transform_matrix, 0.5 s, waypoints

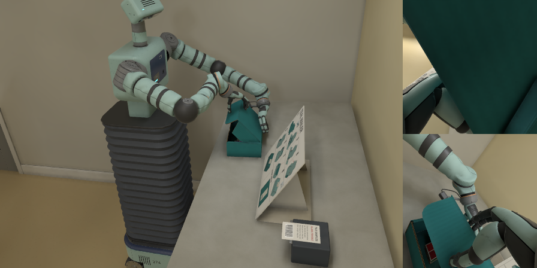R 439 19 177, 1 13 -99, 85 51 8, 61, tips 13 3 105, 18 77 105, 3 76 105. L 572 44 64, 33 -32 -89, 4 95 -32, 70, tips 12 2 104, 18 -80 105, 4 -81 105. Base. Camera 710 -1494 922, -25 83 -49, 97 25 -7
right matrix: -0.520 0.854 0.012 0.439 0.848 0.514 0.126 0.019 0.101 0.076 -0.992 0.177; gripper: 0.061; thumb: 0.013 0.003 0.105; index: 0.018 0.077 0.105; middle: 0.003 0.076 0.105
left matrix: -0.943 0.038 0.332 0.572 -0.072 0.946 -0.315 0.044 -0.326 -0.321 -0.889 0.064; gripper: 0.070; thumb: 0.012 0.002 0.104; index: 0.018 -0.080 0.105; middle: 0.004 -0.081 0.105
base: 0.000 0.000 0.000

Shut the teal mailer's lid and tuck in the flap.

right matrix: -0.521 0.854 0.012 0.439 0.848 0.515 0.126 0.019 0.101 0.076 -0.992 0.177; gripper: 0.056; thumb: 0.012 0.005 0.105; index: 0.018 0.073 0.105; middle: 0.003 0.074 0.105
left thumb: 0.012 0.001 0.104; middle: 0.004 -0.080 0.105
